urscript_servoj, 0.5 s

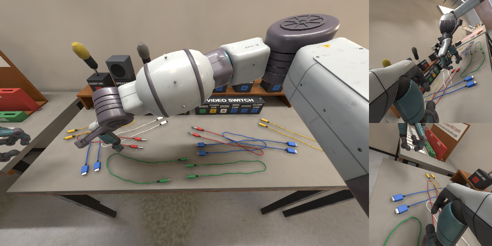R joints 133 8 -104 114 60 -52 63, 536 290 64, -1 1 -100, 54 84 0, 16, tips 24 33 133, 26 84 135, 9 54 93. L joints 124 112 -101 106 156 -55 -87, 492 565 113, 32 -39 -86, -54 68 -50, 14, tips 24 -34 133, 26 -82 136, 8 -54 93. Torso joints 328. Base. Head 0 45. Camera 247 0 480, 71 0 -71, 0 -100 0
servoj([2.3130, 0.1398, -1.8094, 1.9842, 1.0468, -0.9153, 1.0955]) # right
rq_move(221) # right
set_thumb([0.024, 0.033, 0.133]) # right
set_index([0.026, 0.084, 0.135]) # right
set_middle([0.009, 0.054, 0.093]) # right
servoj([2.1614, 1.9492, -1.7559, 1.8566, 2.7272, -0.9593, -1.5207]) # left
rq_move(225) # left
set_thumb([0.024, -0.034, 0.133]) # left
set_index([0.026, -0.082, 0.136]) # left
set_middle([0.008, -0.054, 0.093]) # left
set_torso([0.328])
set_base([0.000, 0.000, 0.0000])
set_head([0.0004, 0.7849])

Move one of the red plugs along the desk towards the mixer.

servoj([2.3011, 0.0802, -1.7778, 2.0021, 0.9602, -1.3490, 1.6837]) # right
rq_move(231) # right
set_thumb([0.024, 0.035, 0.133]) # right
set_index([0.026, 0.079, 0.135]) # right
set_middle([0.009, 0.054, 0.092]) # right
servoj([2.1637, 1.9504, -1.7554, 1.8540, 2.7239, -0.9693, -1.5168]) # left
set_thumb([0.024, -0.034, 0.134]) # left
set_index([0.026, -0.082, 0.135]) # left
set_torso([0.327])
set_base([0.000, 0.000, 0.0002])
